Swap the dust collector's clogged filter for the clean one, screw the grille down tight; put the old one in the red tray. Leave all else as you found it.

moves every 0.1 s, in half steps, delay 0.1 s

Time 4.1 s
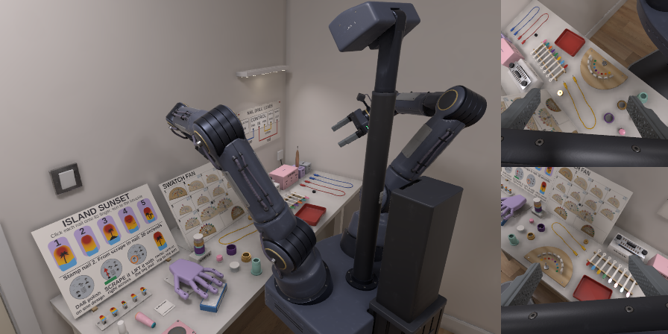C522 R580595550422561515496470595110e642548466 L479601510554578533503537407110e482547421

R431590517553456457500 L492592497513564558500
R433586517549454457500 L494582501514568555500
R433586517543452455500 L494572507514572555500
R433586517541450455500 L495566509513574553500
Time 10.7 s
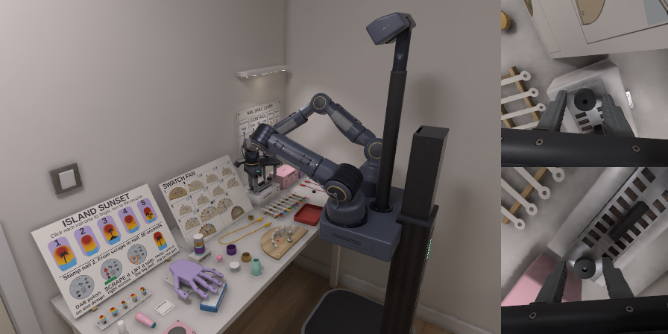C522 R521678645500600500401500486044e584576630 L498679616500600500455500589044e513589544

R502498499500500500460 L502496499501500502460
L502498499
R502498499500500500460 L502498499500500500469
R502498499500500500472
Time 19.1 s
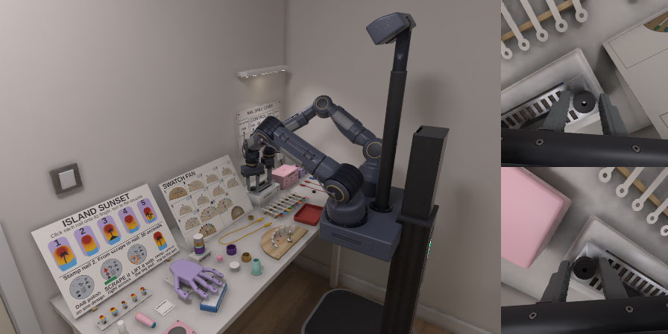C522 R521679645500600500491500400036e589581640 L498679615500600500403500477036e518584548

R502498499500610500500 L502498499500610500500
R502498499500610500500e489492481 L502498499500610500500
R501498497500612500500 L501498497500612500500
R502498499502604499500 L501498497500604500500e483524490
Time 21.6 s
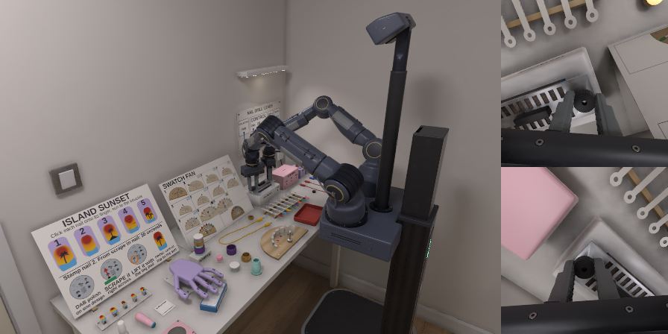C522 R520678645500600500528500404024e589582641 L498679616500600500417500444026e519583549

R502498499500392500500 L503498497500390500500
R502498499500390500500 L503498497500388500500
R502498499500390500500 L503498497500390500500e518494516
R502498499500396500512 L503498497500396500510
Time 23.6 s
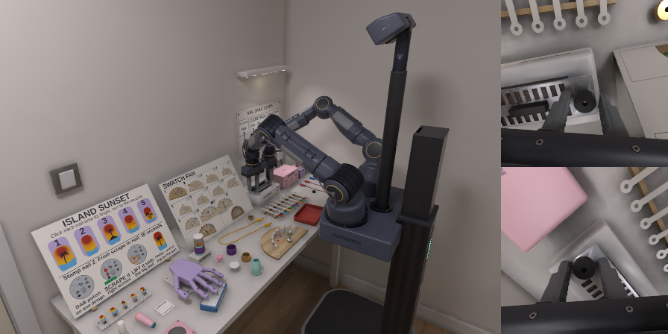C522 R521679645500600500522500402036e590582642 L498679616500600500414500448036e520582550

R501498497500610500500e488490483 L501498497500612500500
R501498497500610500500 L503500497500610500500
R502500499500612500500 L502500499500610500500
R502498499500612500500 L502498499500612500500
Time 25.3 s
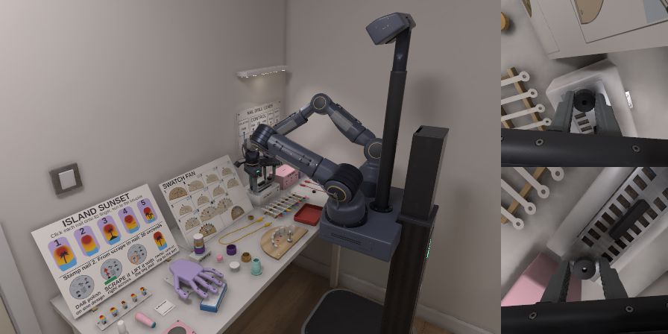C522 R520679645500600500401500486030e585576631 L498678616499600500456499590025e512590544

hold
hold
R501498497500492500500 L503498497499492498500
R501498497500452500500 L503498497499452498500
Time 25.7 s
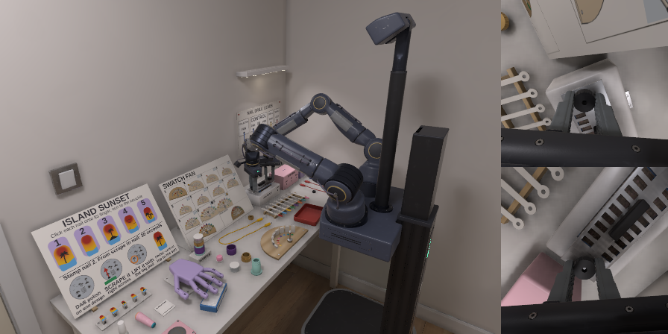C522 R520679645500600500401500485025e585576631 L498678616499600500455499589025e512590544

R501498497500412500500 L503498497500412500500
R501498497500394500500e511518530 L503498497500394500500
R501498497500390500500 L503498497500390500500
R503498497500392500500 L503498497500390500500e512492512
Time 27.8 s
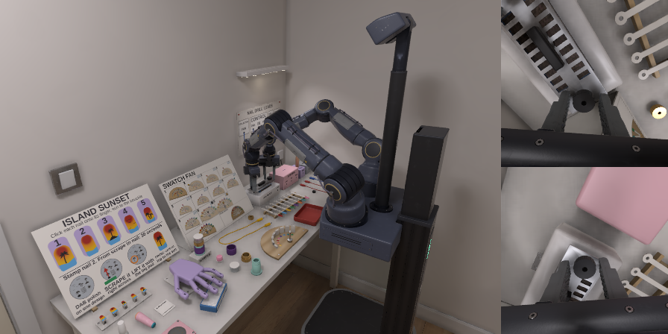C522 R520678645500600500600500493036e592588648 L498678616500600500525500403036e526579554

R502498499500594500500e493492490 L501498497500594500500
R501498497500608500500 L501498497500610500500
R501500497500608500500 L502500499500608500500
R502498499500608500500 L502500499500608500500
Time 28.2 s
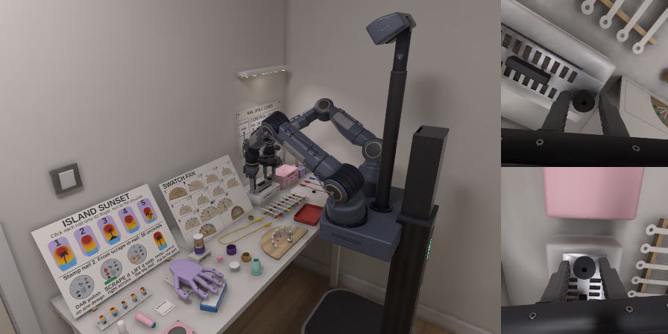C522 R520679645500600500581500441036e591586646 L498678615500600500469500405036e523580552

R502496499500610500500 L502498499500610500500
R501498497500610500500 L502498499500608500500
R502498499500610500500e488492483 L502498499500610500500
R502498499500610500500 L501500497500610500500
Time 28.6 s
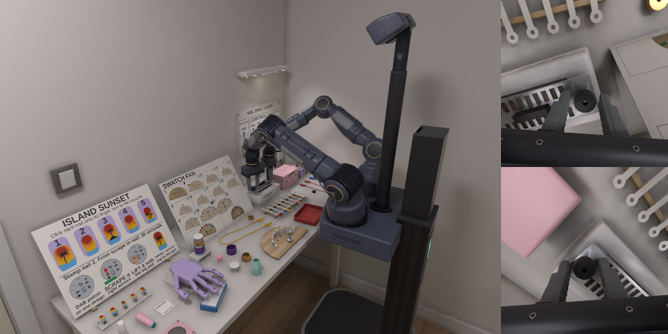C522 R520678645500600500511500401036e589581641 L499678616500600500409500458036e519583549

R502498499500608500500 L502500499500608500500e477524488
R502498499500608500500 L502498499500608500500
R502498499500610500500 L501498497500610500500
R501498497500608500500 L501498497500608500500
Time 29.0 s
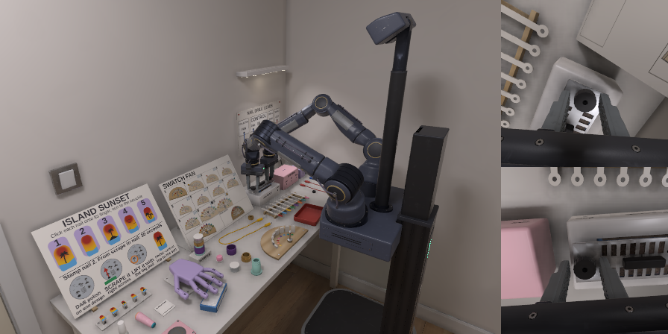C522 R521678645500600500433500426036e587578636 L498678616500600500408500540036e515587546

R502498499500600500500 L502500499500602500500
R502498499500562500500e493500490 L502498499500562500500
R502498499500524500500 L502498499500524500500
hold
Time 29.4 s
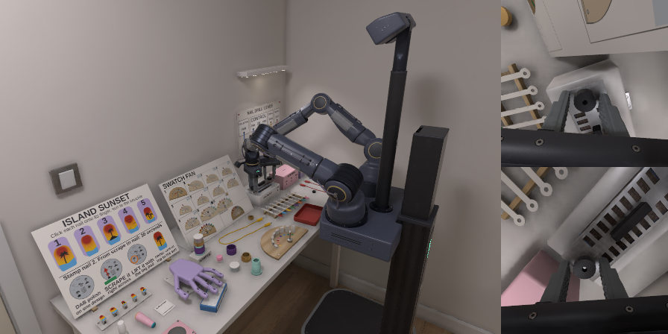C522 R520678645500600500401500484036e585576631 L498678616500600500454500589036e512590544

R502498499500500500464 L502498499501500502464
hold
L501498497500498500500
hold
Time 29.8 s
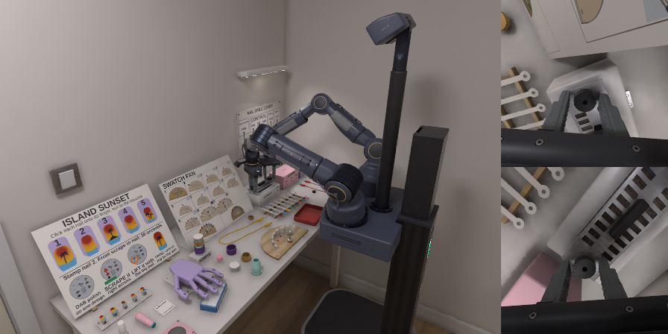C522 R521678645500600500401500486028e585576632 L499678616500600500456500590030e512590544

hold
hold
R502500499502492499500 L501498497500492500500
R502500499502452499500 L501498497500454500500
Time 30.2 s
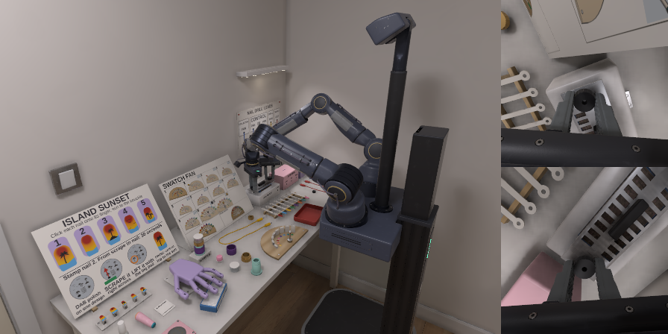C522 R520678645500600500401500485026e585576632 L498678616500600500455500589025e512590544

R502500499500412500500 L501498497500412500500
R504500498500394500500 L501498497500394500500e509492511
R504500498500392500500 L501498497500390500500
R504500498500390500500 L503498497500388500500
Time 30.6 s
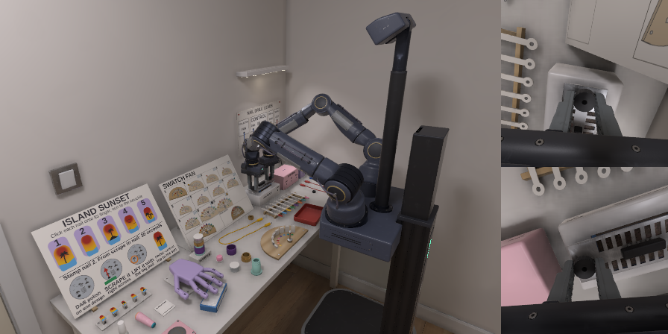C522 R520678645500600500430500428026e587578635 L498678616500600500410500544025e514588545

R504500498500388500500 L503498497500388500500
R504500498500390500500e510524528 L503498497500390500500
R504500498500390500500 L503498497499390498500
R504500498500392500500 L503498497499390498500
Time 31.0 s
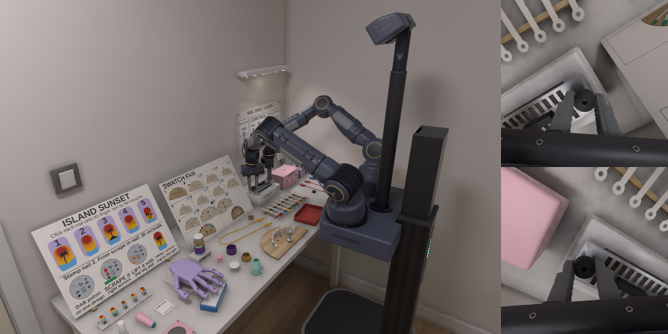C522 R520678645500600500507500400026e589581641 L498678616500600501407500462025e518584548

R504500498500390500500 L503498497500390500500
R502500499500390500500 L503498497500390500500e515494515
R502500499500392500500 L503498497499392498500
R503500501500392500500 L504498498499392498500
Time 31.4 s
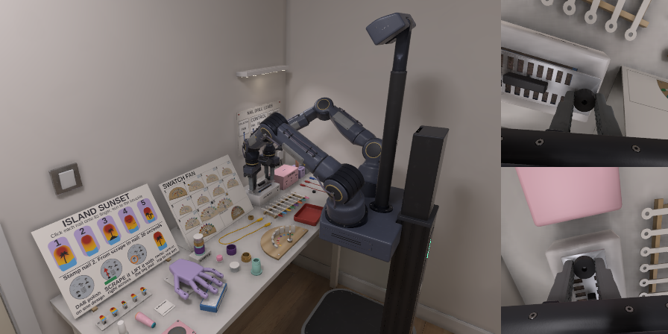C522 R520678645500600500579500438026e591585645 L498678616500600500466500406025e522581551

R503500501500398500510 L504498498500398500511
R503500501500436500500 L504498498500434500500
R502500499500476500500
hold
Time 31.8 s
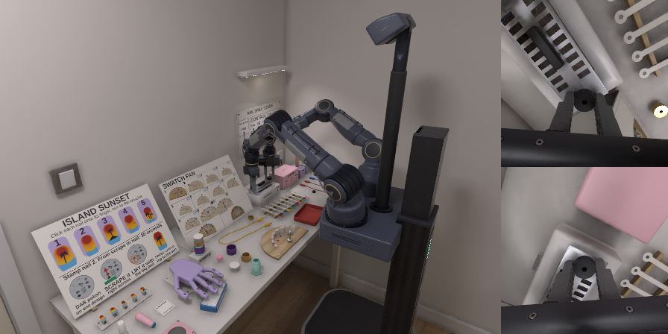C522 R521678645500600500600500493031e593588647 L498678616500600500525500403030e526579554

R501498497
hold
R502498499500510500500 L501498497500508500500
R502498499500548500500e497498497 L501498497500546500500
R501498497500588500500 L501498497500588500500
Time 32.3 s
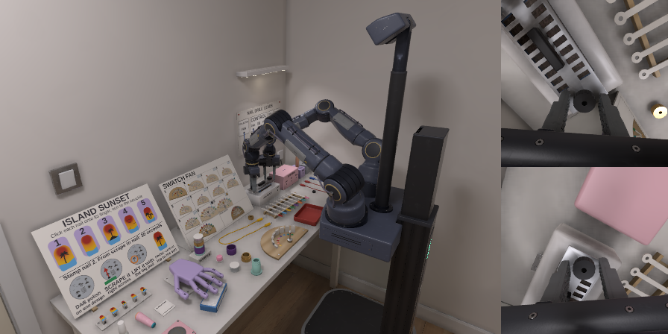C522 R521678645500600500600500491036e593588648 L498678616500600500522500403036e526579554

R501498497500604500500 L502500499500606500500
R501498497500610500500 L502500499500610500500
R501498497500610500500e491488484 L502498499500610500500
R499498498502610499500 L501498497500610500500
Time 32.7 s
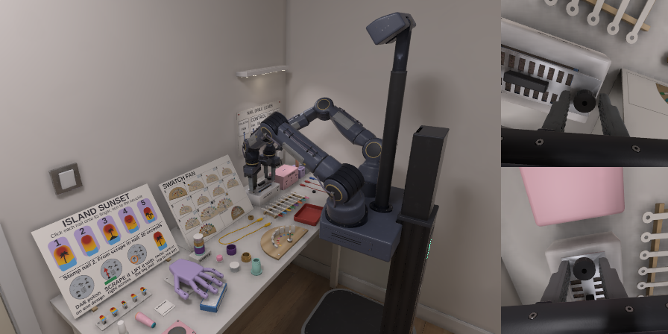C522 R521678645500600500568500427036e591584644 L498678616500600500451500413036e522581551

R502498499500612500500 L501500497500610500500e475522483
R502496499500610500500 L502500499500610500500
R501498497500610500500 L501498497500610500500
R501498497500612500500 L502498499500612500500
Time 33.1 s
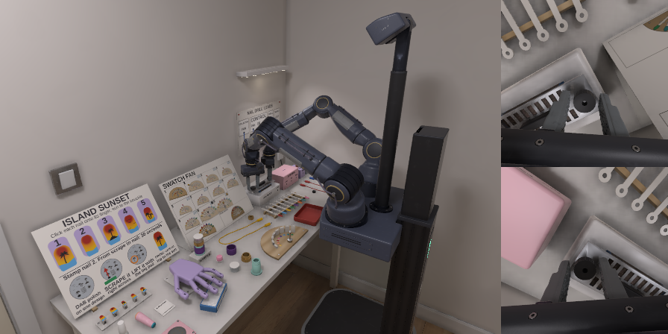C522 R521678645500600500491500400036e589581640 L498678616500600500403500477036e517585548

R502498499500608500500 L502498499500608500500
R502498499500610500500e487492482 L502498499500610500500
R502498499500610500500 L502500499500612500500
R502498499500604500500 L501500497500604500500
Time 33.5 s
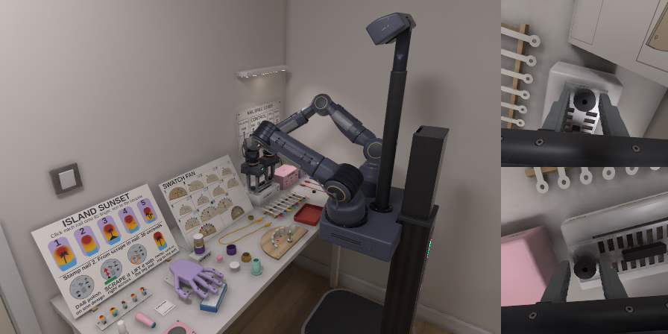C522 R520678645500600500420500440036e587578635 L498678616500600500418500557036e514588545

R501498497500562500500 L501498497502562499500
R501498497500524500500
L502498499
R502500499500500500464 L503498501501500502464
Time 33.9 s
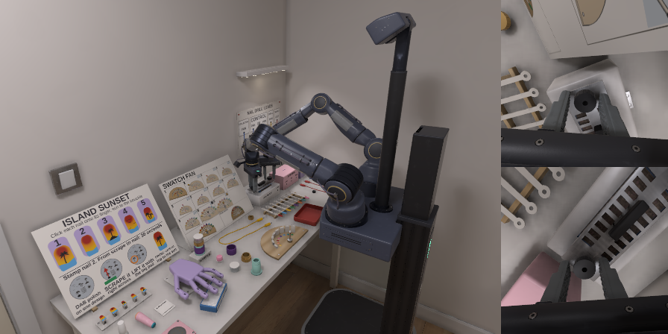C522 R520678645500600500401500486036e585576632 L498678615500600500455500589036e512590544

hold
hold
R502498499
hold
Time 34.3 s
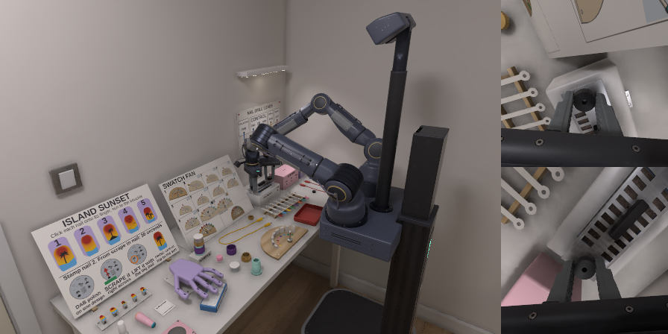C522 R520678645500600500401500486025e585576632 L498678616500600501456499590026e512589544

hold
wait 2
R502498499500452500500 L501498497500454500500e501502502
R502498499500406500500 L501498497500406500500
R502498499500390500500 L501498497500390500500
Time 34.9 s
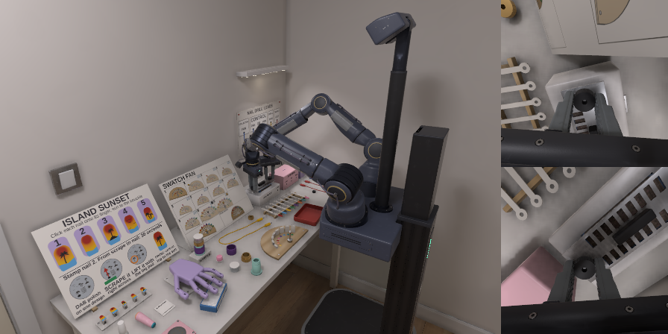C522 R520678645500600500408500462025e585577633 L498678616500600500435500576026e513589544

R502498499500392500500 L501498497500392500500
R502498499501392502500 L501498497500390500500
R502498499501392502500e513520529 L501498497500390500500
R502498499500390500500 L503498497500388500500
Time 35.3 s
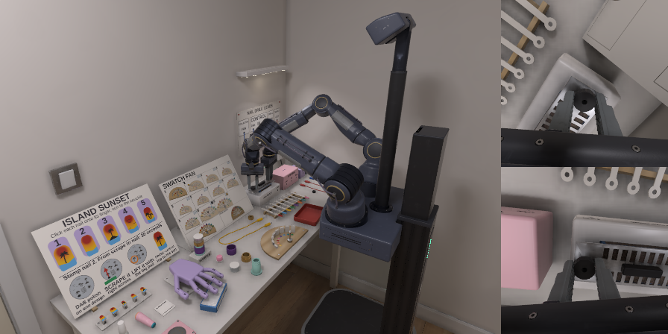C522 R520678645500600500466500406025e588579638 L498678616500600500400500503026e516586547

R502498499500390500500 L503498497500390500500e514492511
R502498499498388501500 L503498497500390500500
R502498499500392500500 L503498497500392500500
R502498499500392500500 L503498497500390500500
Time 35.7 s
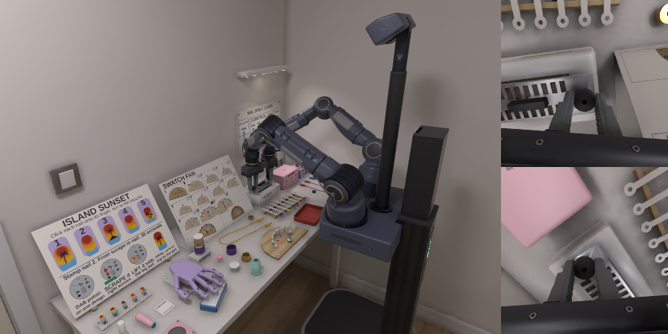C522 R520678645500600500547500412025e591583643 L498678616500600500431500428026e520583549

R502498499500390500500 L503498497500390500500
R502498499500392500500 L503498497500392500500
R502498499500398500511 L504498498500398500510
R502498499500436500500 L504498498500436500500
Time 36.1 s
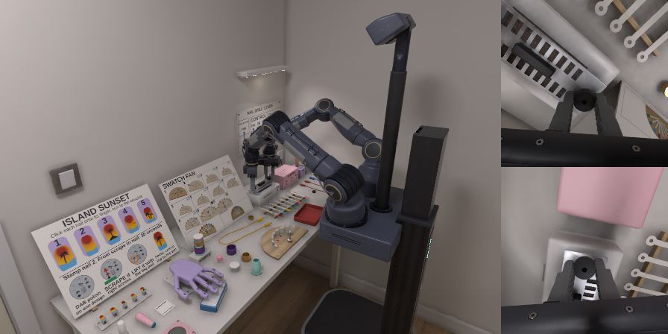C522 R520678645500600500597500474025e592587647 L498678616500600500506500400026e525580553

R502498499500476500500 L504498498500476500500
hold
hold
hold
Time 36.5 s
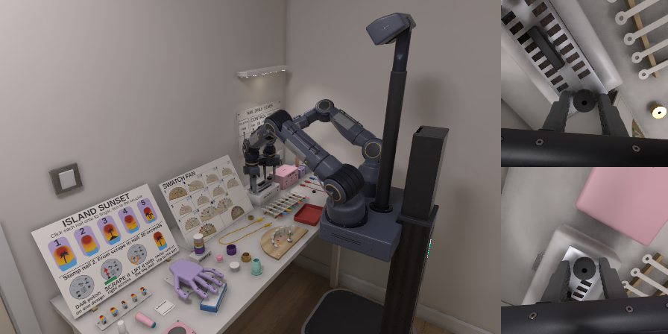C522 R521678645500600500600500493036e593588648 L498678616500600500525500403036e527579554

R501498497500508500500 L501498497500508500500
R501498497500546500500e495502498 L501498497500546500500
R501498497500588500500 L501498497500588500500
R501500497500606500500 L499498498502606499500e470518483
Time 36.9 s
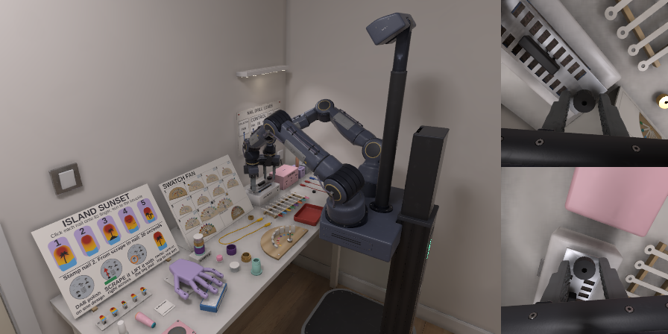C522 R521678645500600500595500470036e593588648 L498678616500600500501500400036e526579554

R501498497500610500500 L502500499502610499500
R502498499500610500500 L501500497500612500500
R502496499500610500500 L502498499500612500500
R501498497500610500500 L499498498500610500500
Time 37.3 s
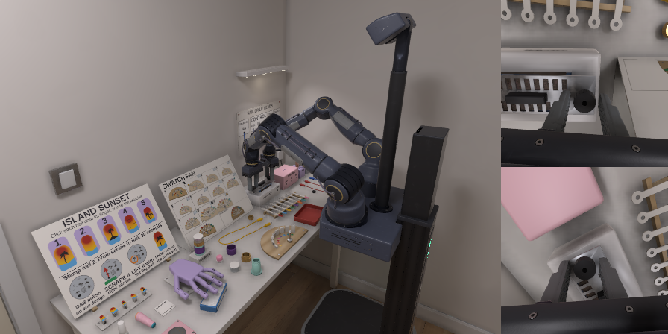C522 R521678645500600500541500409036e591584644 L498678616500600500426500433036e521582550

R501498497500610500500e488490483 L501500497500608500500
R502498499500612500500 L502500499500610500500
R502498499500610500500 L502498499501610502500e479522487
R501498497500610500500 L502498499501612502500
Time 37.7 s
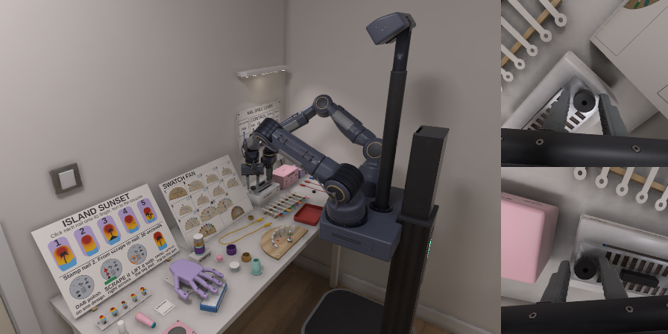C522 R521678645500600500460500408036e589580639 L498678616500600500400500509036e517585547

R501498497500610500500 L501498497500610500500
R502498499500610500500 L502498499500608500500
R502498499500600500500 L501500497500600500500
R502498499500562500500 L502500499500562500500
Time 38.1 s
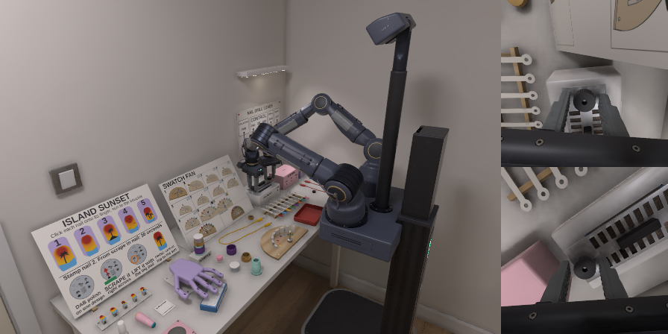C522 R521678645500600500405500468036e586577633 L498678616500600500439500579036e513589544

L502498499500522500500
hold
R502500499500500500464 L502498499500500500464
hold
hold
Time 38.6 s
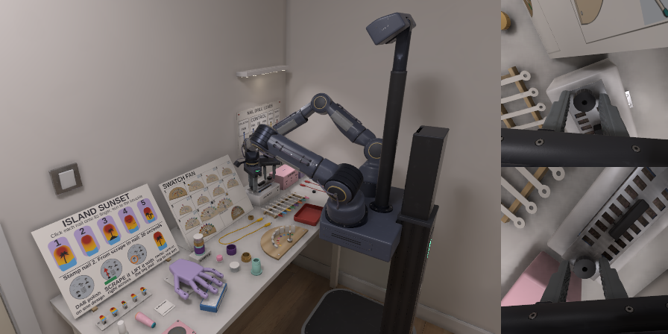C522 R521678645500600500401500486036e585576631 L498678616500600500455500590036e512590544

hold
hold
hold
R502498499500492500500 L501498497501492502500
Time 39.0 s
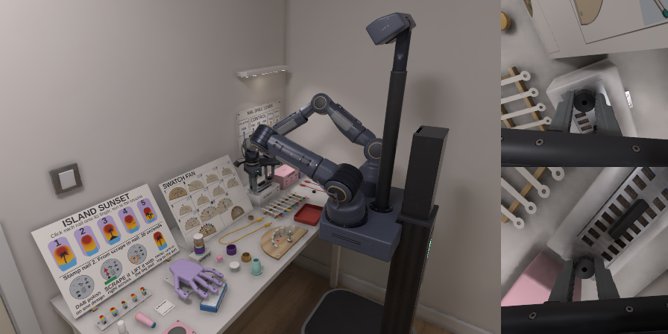C522 R520678645500600500401500486024e585576631 L498678616500600500455500589025e512590544

R502498499500454500500 L501498497501454502500
R504498498500412500500e510514526 L501498497500412500500e508492508
R504498498500394500500 L502498499500394500500
R504498498500390500500 L502498499500390500500
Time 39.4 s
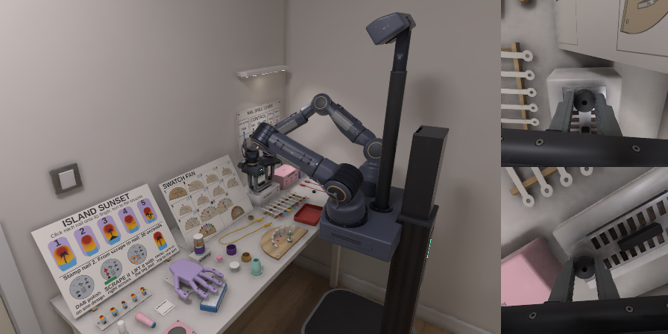C522 R520678645500600500417500445024e586577634 L498678616500600500421500562025e513589545

R504498498500388500500 L501498497500388500500
R504498498500390500500 L501498497500388500500
R504498498500392500500 L501498497500390500500e514492511
R504498498500390500500 L501498497500390500500
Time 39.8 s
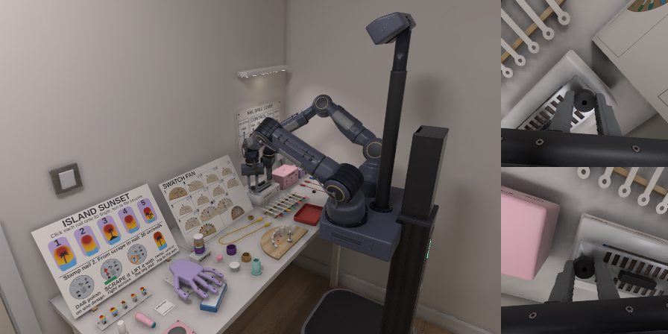C522 R520678645500600500485500401024e588580639 L498678616500600500402500482025e517585547

R502498499500388500500 L501498497500390500500
R502498499500390500500e509524525 L502498499500392500500
R502498499500392500500 L502498499500392500500
R502498499500392500500 L502498499500390500500
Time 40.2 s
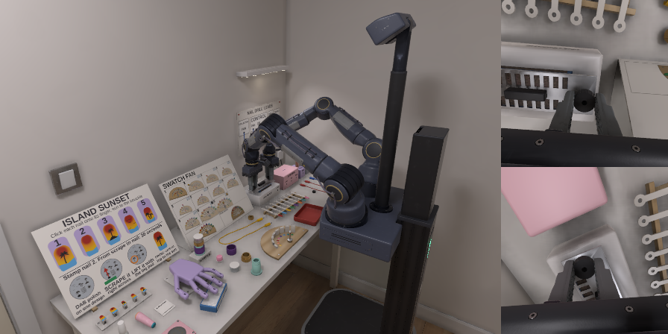C522 R520678645500600500564500424024e591584644 L498678616500600500447500415025e521582550

R502498499500392500500 L502498499500390500500
R502498499500396500500 L502496499500398500500e515494515
R502494499500434500500 L501492497500436500500
R502488499503478501500 L501488497500478500500
